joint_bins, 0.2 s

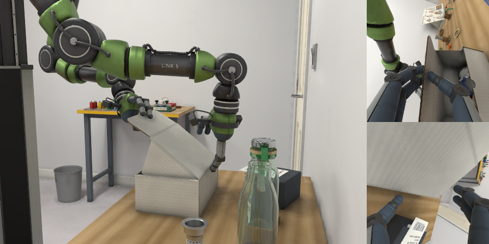R joints -15 30 57 3 -90 -107, 560 7 144, -39 57 -72, -36 63 69, 100, tips 0 -59 145, 12 58 147, -12 58 147. L joints -21 -33 118 28 -50 -32, 381 3 220, 70 -71 -12, -18 0 -98, 0, tips 0 6 144, 12 -12 146, -12 -6 146. Torso joints 776. Base. Camera 736 -912 362, -26 95 -16, 97 26 0

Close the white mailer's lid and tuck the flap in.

126 126 128 129 128 130 203 128 128 128 128 128 128 128 128 128 126 129 109 140 161 103 0 128 128 128 128 128 128 128 128 128 128 128 128 128
